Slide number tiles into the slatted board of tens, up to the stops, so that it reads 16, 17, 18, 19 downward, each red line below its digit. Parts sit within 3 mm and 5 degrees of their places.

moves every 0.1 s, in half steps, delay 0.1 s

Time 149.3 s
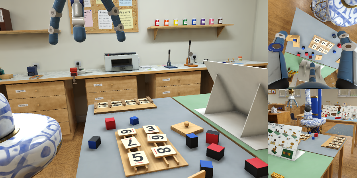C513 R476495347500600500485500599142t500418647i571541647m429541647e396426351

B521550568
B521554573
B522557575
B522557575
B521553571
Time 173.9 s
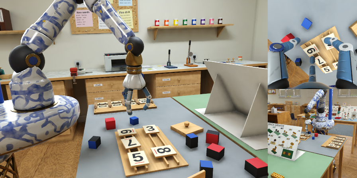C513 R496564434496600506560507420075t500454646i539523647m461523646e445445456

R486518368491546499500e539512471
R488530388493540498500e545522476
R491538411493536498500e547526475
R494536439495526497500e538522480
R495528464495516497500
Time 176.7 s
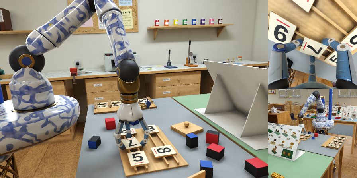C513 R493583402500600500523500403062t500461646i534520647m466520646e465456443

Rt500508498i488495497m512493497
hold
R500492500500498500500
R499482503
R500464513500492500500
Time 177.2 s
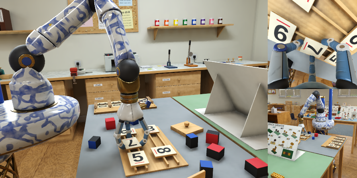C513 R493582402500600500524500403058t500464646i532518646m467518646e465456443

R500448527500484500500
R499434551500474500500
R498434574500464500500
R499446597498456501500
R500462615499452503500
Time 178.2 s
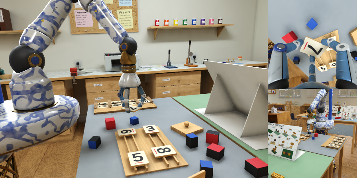C513 R493564444500600500577500436058t500464646i532518646m467518646e438443460

R498500635503450501500
R498502635503448501500
R498502635503448501500
R497510631502450499500
R499518624502450499500e497538545
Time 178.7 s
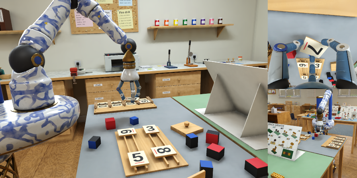C513 R493564479500600499597500477058t500464646i532518646m467519646e433448470

R497530606503454501500e505542542
R498536587504462501500
R501534556504472499500
R502528533502482499500
R500516515502492499500
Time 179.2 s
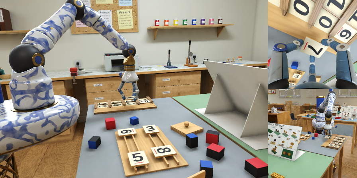C513 R492571505500600499599500514058t500464646i532518646m467519646e434458480

hold
hold
hold
hold
R502508499500502500500
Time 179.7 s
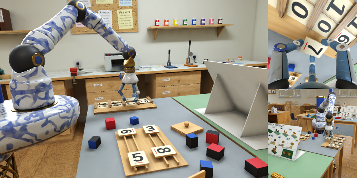C513 R492573507500600500598500518058t500464646i532518646m467519646e435460481

R502516499500504500500
R504526499500506500500
R504530499500508500500t500505499m513495497
R502528499
R500522500
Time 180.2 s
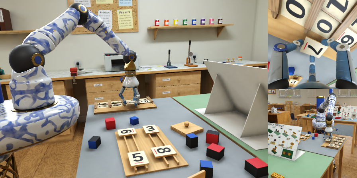C513 R493579507500600500599500513058t500464646i532518646m467519646e436463483

R500514500
R500510500t500504499i491498498m510497498
Rt500501500i497499500m503499500
Rt500499500i501500500m499500500
Rt500498500i501501500m499500500
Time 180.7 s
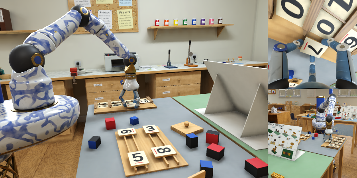C513 R493582507500600500599500513060t500463646i533519647m466519647e438465484

Rt500498500i501501500m499501500
R500500500500502500500t500498500i502501500m498501500
Rt500497500i503502500m497502500
hold
Rt500497500m499501500
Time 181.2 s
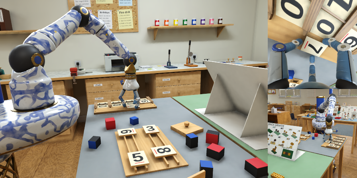C513 R493582507500600500599500512066t500460646i536520647m463521647e438465484

hold
R499498498t500497500i502501500m499501500
R497496499506500505500t500496500i503502500m497502500
R495492497514500510500
R491486497522500516500m498501500
R487484498527500519500
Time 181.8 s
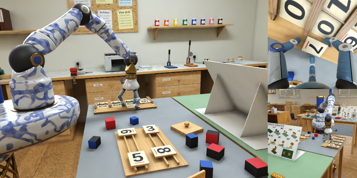C513 R492581507495600506599504513075t500455646i539523647m460523647e440464481

R489486505524500518500
R492490513517500514500
R493492523509500508500
R492496530
R491500538
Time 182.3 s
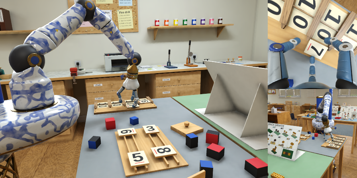C513 R489578510485597520598513514075t500454646i539523647m460523647e447460474

R491500545
R491500545
R492500540
R494500533
R494500527
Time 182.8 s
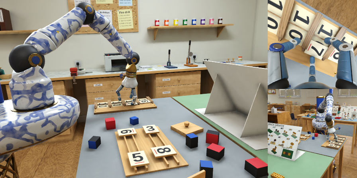C513 R487578521484597520598513514076t500454646i539523647m460523647e445463478

R495500518e491508511
R497500511
R500500506
R499500504m502500500
hold
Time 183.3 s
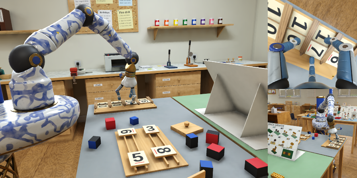C513 R486578525485597520598513514077t500454646i539523647m457522647e443465480

Rm504501500
Rm505500500
Rm506500500
R500498500t500496501i503502500m503502500
R501492497500500500500i504502500m502503500
R503484495498502501500
R505466482496512499500
R508452466492522500500m499500500
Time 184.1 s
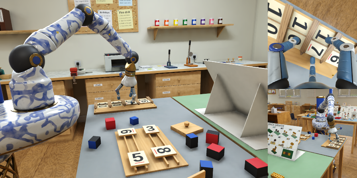C513 R486577524485597520598513513082t500451647i542524647m459526647e443464480

R513446441489540504500m498499500
R519450421487554506500
R525464398486564509500
R528480387486570509500
R531494379484574509500e502484480
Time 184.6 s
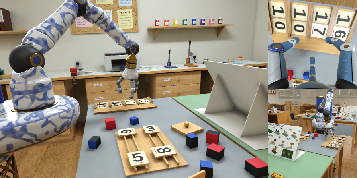C513 R489566510488598517597515480083t500450647i543525647m457525647e438454474

R530498375484574509500e506492486
R530500375485574507500e512496486
R530500375487574506500e518496484
R530500375487574506500
R530500375487574506500
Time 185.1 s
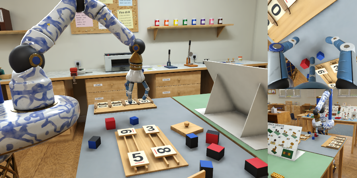C513 R498564476491599513557516419083t500450647i543525647m457525647e441451468

R530500375487574504500
R530500373487576504500
R530502375489574504500
R531502377490574503500e544526486
R531500377490574501500
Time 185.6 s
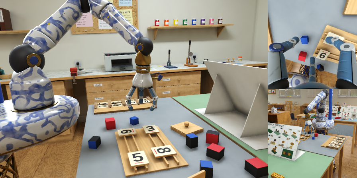C513 R505564443494599509492508401083t500450647i543525647m457525647e450453463

R530500375490574501500
R530500375490574501500
R529502378492574500500
R528510380491574499500
R526520387493572498500
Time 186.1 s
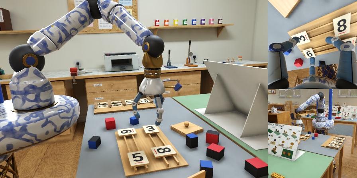C513 R513564411497600504431501428083t500450647i543525647m457525647e464462455

R522532403493566498500e551554463
R518538423495556497500e543552470
R512536450495542497500
R507528469497526497500
R504516486497512497500
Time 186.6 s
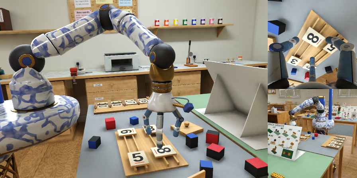C513 R518572388499600501403499474083t500450647i543525647m457525647e476474446

hold
hold
R501498502500500500500
hold
hold
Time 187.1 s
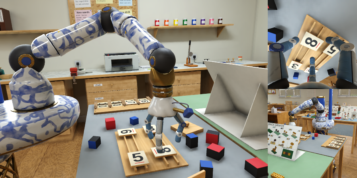C513 R519574386500600500402500480083t500450647i543525647m457525647e477475445

hold
R498508501
R498516501
R498526501
R500530500
R498528501
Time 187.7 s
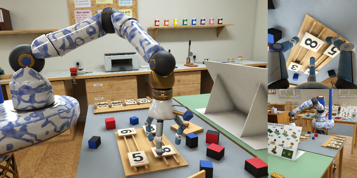C513 R519577386500600500402500480083t500450647i543525647m457525647e478477445

R498522501
R500516500
R500510500t500503499i497499500m502499500
R499504498t500505499i496498500m504497500
Rt500505500i496498500
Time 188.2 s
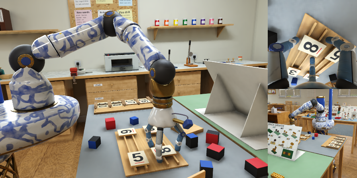C513 R519582386500600500402500480082t500451647i543525647m457525647e479480444

R500500500t500505500i496497500m504497500
Rt500505500i496497500m505498500
Rt500505500i496497500m505498500
Rt500505500i496498500m505498500
Rt500505500i495498500m505497500
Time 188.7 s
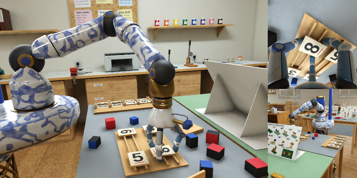C513 R519582386500600500402500480067t500459647i537521647m464521647e479480444

Rt500505500i495498500m505497500
Rt500502500i499500500m501499500
Rt500503499i496497499m505497499
Rt500506498i491495497m509495497
Rt500509497i487493496m513493496
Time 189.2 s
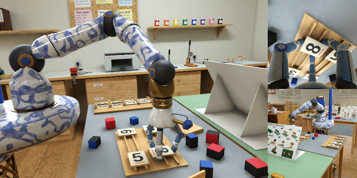C513 R519582386500600500402500480060t500463647i534520647m467519647e479480444

R500492500i488494497
R499482503m512495497
R497466509t500506499
R492450521
R486438542e464460540
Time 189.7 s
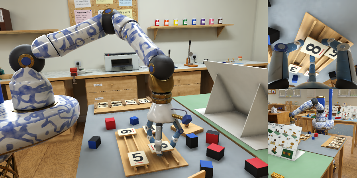C513 R518577387500600500402500480057t500465646i533518646m468518646e478477445

R478436563e452456555
R470446585e441456567
R462462600e432460571
R459480611e429470575
R455492619i488496497
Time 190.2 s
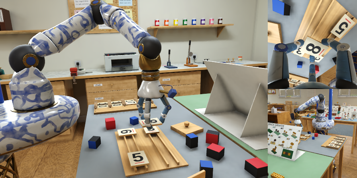C513 R511565407501600500402501480057t500465646i533518646m468518646e464466459

R456498621
R456500621
R455500619e418494559
R456500621
R456500621
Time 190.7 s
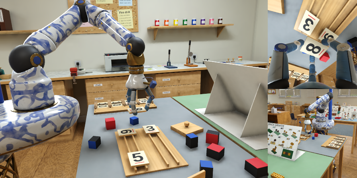C513 R499564439501600500402501480057t500465646i533519646m468518646e443461477

R455500619501502502500m513496497
R455500619
R455500619e420510533
R456500621e422514531
R455502619e429518526
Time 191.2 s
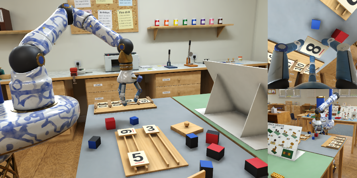C513 R488564470500600500402500481057t500465646i533519646m468519646e422462487

R457510616
R459520609
R465530595
R471536574500500500500
R480534550
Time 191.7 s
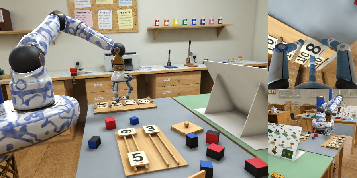C513 R478569497500600500402500481057t500465646i533519646m468519646e407468494

R489528531
R495514512i487496497
hold
hold
hold
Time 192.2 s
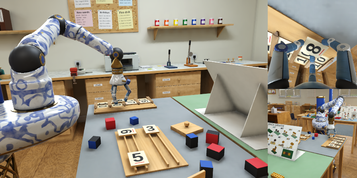C513 R476574503500600499402500481057t500466646i533519646m468519646e405472496

R502500499
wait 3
R500506500
R500514500500502500500
R501524502500504500500
R501532502
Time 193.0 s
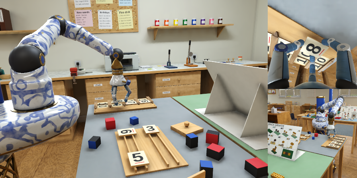C513 R476575503500600500402500481057t500466646i533519646m468519646e405473496

R498530501500502500500
R499524498
R499514498i487497497m514497496e502512506
R500510500t500504499i490497498m510497497e499510504
Rt500501500i497499500m503499500e501506502
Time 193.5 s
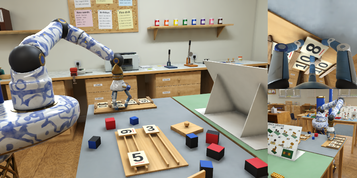C513 R476581503500600500401500483057t500466646i533519646m468519646e407477498

Rt500499500i501500500m499500500
Rt500498500
Rt500498500i501501500m498501500
Rt500498500i501501500m497501500
Rt500494500i503503500m495503500
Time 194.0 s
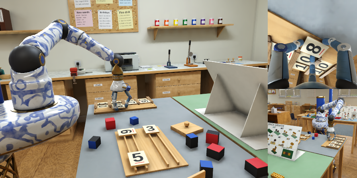C513 R476582504500600500401500483060t500464646i535519646m467519646e407477498

Rt500494500i503503500m495503500
Rt500494500i502501500m495503500
Rt500498500i500499500m496502501
R500500500502500499500t500497500i502501500m495503501
R504496499508500498500t500497500m495503501
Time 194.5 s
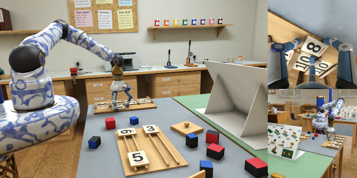C513 R476582504500600500401500483071t500457646i538522646m462522646e407477498

R506492500515500495500m495503500
R511488501525500492500m499500500
R513484502530500489500m502499499
R509486508526500490500m503498500
R505490515518500492500m502499500
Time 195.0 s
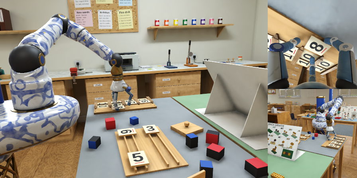C513 R478580504505599516402508483077t500454646i540523646m458524647e409470495

R498496526510500497500
R496498533
R492500540e482512508
R491500545
R491500545
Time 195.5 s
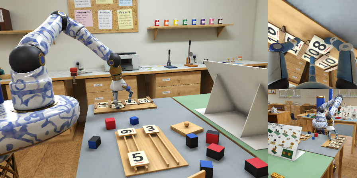C513 R478579511508597524402512484076t500454646i540523646m460523647e409469494

R492500540
R494500533
R496500526
R498500520
R498500513
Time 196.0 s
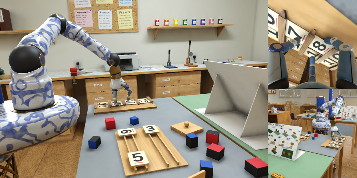C513 R476579520508597524402512484076t500454646i540523646m460523647e406471495

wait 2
R499500503i496500500
hold
Ri495500500
hold
R500500500t500496500i497502500m497502500
R500494500t500492501i502505501m493504500
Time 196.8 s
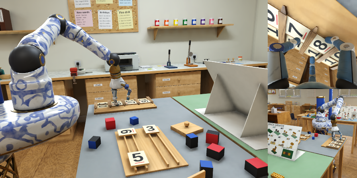C513 R476579523508597524402512484078t500454646i543523646m460523647e405471495

R503484495500502500500i503506501
R512466484496500501500t500496500i504505500
R526452469494500502500i503501500e505480490
R543448449494500502500e519480488
R554452431492500502500i501499500e536480487
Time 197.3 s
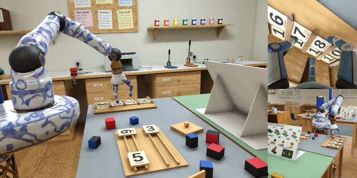C513 R479571518508597521402511484092t500446647i546528647m453527647e406468494

R564464411492500502500e552484486
R569478399492498502500e563490487
R565492387492498502500e569496485
R557496380490500503500e568496483
R543498376490500503500e561494479
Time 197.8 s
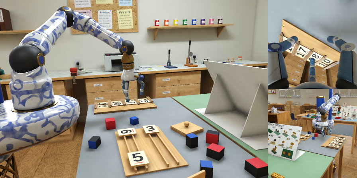C513 R494565496506599516402509483092t500446646i547528647m453527647e419464490

R529498372492500502500e555492476
R515500367492500502500e549490474
R501498370492500502500e542488474
R487500370490498503500
R476500369490500503500
